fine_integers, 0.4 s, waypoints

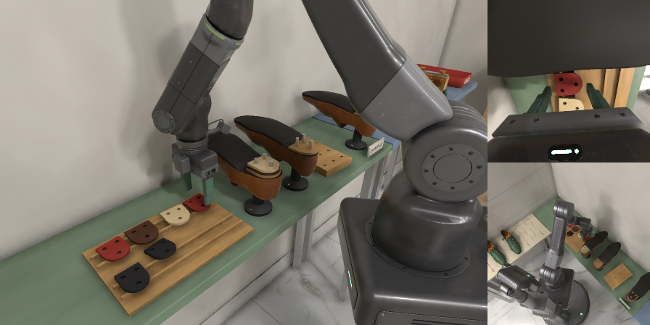R 495 -174 53, 0 0 -100, -79 61 0, 69. Camera 305 464 519, 10 -86 -50, -99 -12 0
49453,-17449,5279,13849,-28141,6,6916

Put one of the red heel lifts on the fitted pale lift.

49362,-17509,2784,13695,-28309,-55,6916
